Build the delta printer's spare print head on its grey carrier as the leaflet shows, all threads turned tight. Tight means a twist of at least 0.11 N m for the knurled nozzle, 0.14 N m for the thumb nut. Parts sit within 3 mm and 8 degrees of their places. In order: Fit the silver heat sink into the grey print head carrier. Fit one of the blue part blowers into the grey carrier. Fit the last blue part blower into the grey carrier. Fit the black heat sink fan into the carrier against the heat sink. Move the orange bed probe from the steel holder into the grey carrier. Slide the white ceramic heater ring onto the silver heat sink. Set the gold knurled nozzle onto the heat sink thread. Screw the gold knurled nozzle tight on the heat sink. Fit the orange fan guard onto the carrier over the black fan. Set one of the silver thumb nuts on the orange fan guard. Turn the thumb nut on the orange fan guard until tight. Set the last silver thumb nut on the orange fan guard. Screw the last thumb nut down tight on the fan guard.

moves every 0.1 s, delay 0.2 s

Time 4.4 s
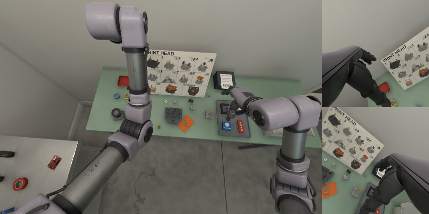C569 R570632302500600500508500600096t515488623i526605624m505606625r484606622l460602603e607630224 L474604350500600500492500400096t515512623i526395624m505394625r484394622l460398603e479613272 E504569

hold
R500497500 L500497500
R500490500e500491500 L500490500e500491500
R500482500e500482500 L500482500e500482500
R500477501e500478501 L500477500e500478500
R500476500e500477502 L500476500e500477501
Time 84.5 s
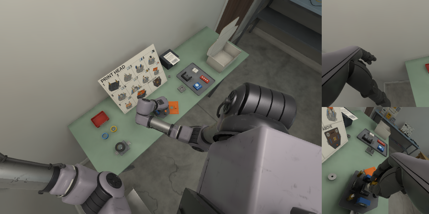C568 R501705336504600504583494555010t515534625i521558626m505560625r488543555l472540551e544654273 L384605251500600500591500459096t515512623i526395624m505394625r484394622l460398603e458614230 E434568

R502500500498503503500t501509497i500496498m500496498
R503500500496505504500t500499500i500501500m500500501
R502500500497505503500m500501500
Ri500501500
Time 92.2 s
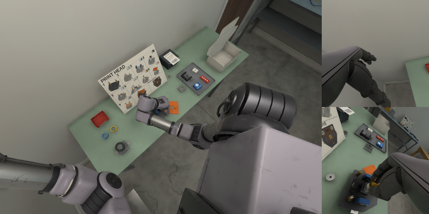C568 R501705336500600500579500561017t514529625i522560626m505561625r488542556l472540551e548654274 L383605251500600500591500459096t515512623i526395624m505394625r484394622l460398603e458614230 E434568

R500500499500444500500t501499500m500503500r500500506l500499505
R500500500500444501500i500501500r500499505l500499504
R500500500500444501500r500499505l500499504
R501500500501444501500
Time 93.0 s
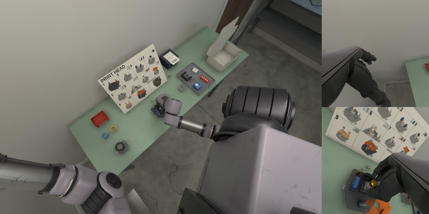C568 R502705336501600500434501575027t515525625i522568625m505568625r489540566l473538560e587645277 L383605251500600500591500459096t515512623i526395624m505394625r484394622l460398603e458614230 E434568

R500499500499445501500
R501499501499445501500
R501499500499446500500
R500499500499445500500
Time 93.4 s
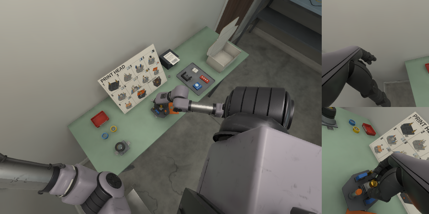C568 R502706335501600501400501503027t515525625i522568625m505568625r489540566l473538560e596635304 L384605251500600500591500459096t515512623i526395624m505394625r484394622l460398603e458614230 E434568

R499499500498446500500
R500498500498446500500
R500498500499444500500
R499499500499443500500
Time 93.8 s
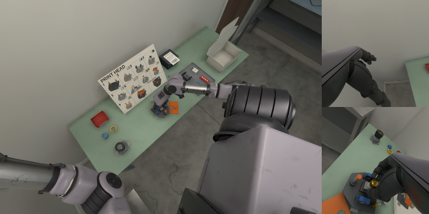C568 R502705336501600501429502430027t515525625i522568625m505568625r489540566l473538560e585633320 L383605251500600500591500459096t515512623i526395624m505394625r484394622l460398603e458614230 E434568

R499499500498447500500
R499499500499468499500
hold
R501500500500498499500
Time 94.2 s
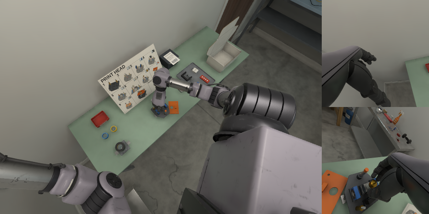C568 R502705336499600501491501400027t515525625i522568625m505568625r489540566l473538560e567641317 L383605251500600500591501459096t515512623i526395624m505394625r484394622l460398603e459614230 E434568

hold
Rt500502500i500498500m500498500
Rt500506500i500495500m500495500
Rm500495500
Rt500505500i500495500m500495500
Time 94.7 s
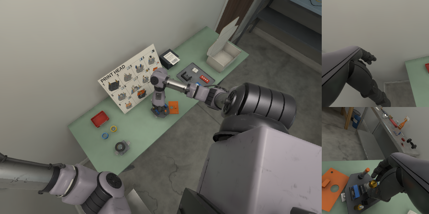C568 R502705336500600501492501400023t515527625i522566625m505566625r489540566l473538560e566641317 L383605251500600500591500459096t515512623i526395624m505394625r484394622l460398603e458614230 E434568

Rt500505500i500495500m500495500
Rt500505500i500495500m500495500
Rt500500499i499495500m500494500
Rt500507498i500497499m500497499r500500499
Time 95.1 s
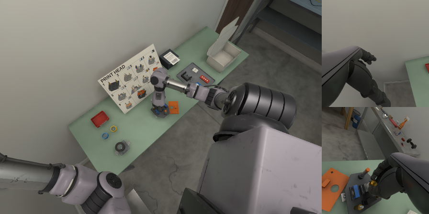C568 R502705336500600501492501400013t515532625i522561626m505560626r489540566l473538560e566641317 L383605251500600500591500459096t515512623i526395624m505394625r484394622l460398603e458614230 E434568

Rt501514495i500495498m500496497r500500497l500500497
Rt502521493i500494497m500494496
R500500500500504500500t502519494m500493496r500500497
R500501500500522500500i499491497m500491496r500500497l500500498
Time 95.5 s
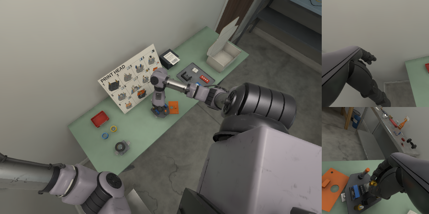C568 R502705336500600501492501400011t515534624i522560625m505560625r489540564l473538557e566641317 L383605251500600500591500459096t515512623i526395624m505394625r484394622l460398603e458614230 E434568

R501501500500542500500t502516495l500500498
R501501500500552500500t502514495i499492497m500491496r500500497l500500498
R500501499500554500500t502516495m500490496l500500498
R500501499500555501500m500491496r500501497l500501498
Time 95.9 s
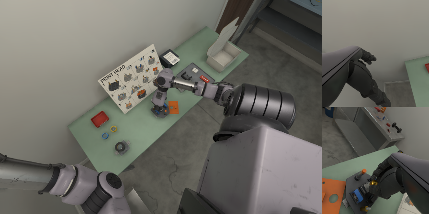C568 R502705336501600501444501417010t515534624i522559625m505560625r489540560l473538555e580635320 L384605251500600500591500459096t515512623i526395624m505394625r484394622l460398603e458614230 E434568

R500501500500554501500t502517494l500501498
R500501500501554501500r500501498l500501498
R499501499501554501500
R500501499501554501500
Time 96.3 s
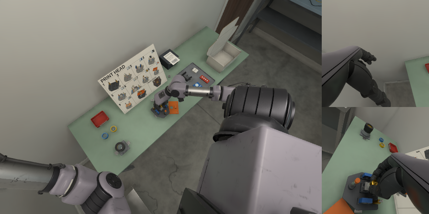C568 R502705336501600500401501485010t515534624i522559625m505560625r488541557l473539552e595632310 L383605251500600500591500459096t515512623i526395624m505394625r484394622l460398603e458614230 E434568

R499501500501555500500t503517494r500501499l500501499
R499501500501553500500
R499501500501554500500
R500501500501555500500
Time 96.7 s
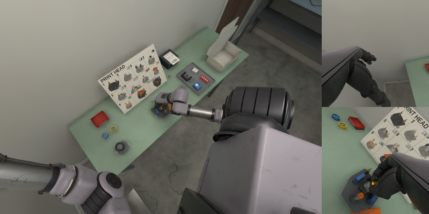C568 R502705336500600499420501560010t515534624i522559625m505560625r488542556l472540551e592643284 L383605251500600500591500459096t515512623i526395624m505394625r484394622l460398603e458614230 E434568

R499501500501555499500
R499501500501554499500
R500500500501554499500
R500500500501555499500
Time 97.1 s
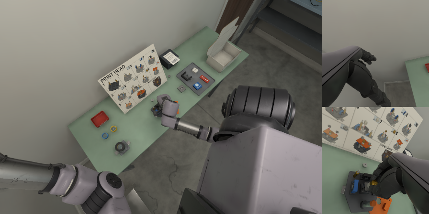C568 R501705336499600499488501599010t515534624i522559625m505560625r488542556l472540551e574650268 L383605251500600500591500459096t515512623i526395624m505394625r484394622l460398603e458614230 E434568

R500501500500554499500
R500500500500554499500
R500500500500551498500
R500500500500532498500
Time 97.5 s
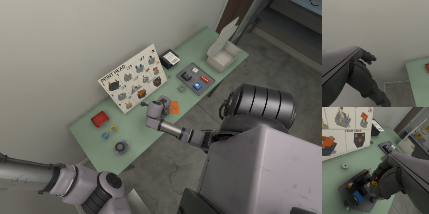C568 R502705336499600500564501577010t515534624i522559625m505560625r488542556l472540551e553654270 L383605251500600500591501459096t515512623i526395624m505394625r484394622l460398603e458614230 E434568

R500500500500511499500
Rt502514496i500494499m500492497r500501500
Rt502512497i500496499m500493497
Rt501509498i500496499m500495498
